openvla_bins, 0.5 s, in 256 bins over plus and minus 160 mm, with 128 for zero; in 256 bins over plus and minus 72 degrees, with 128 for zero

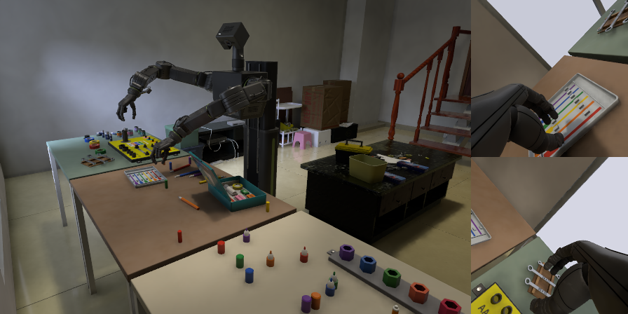R -530 -193 1553, 0 95 31, -69 23 -69, 44, tips 13 11 104, 20 67 105, 5 68 105, -9 34 55, -18 33 50. L -338 20 1395, -18 96 21, 86 5 51, 20, tips 12 -23 105, 20 -54 106, 5 -56 105, -9 -34 55, -18 -33 50. Base. Camera 517, 0 -95 -31

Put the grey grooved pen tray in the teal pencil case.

128 128 128 128 128 128 139 128 128 128 128 128 128 128 128 128 128 128 128 128 128 128 128 140 131 128 128 129 42 128 128 128 128 128 128 129 130 128 128 128 128 128 128 128 128 128 128
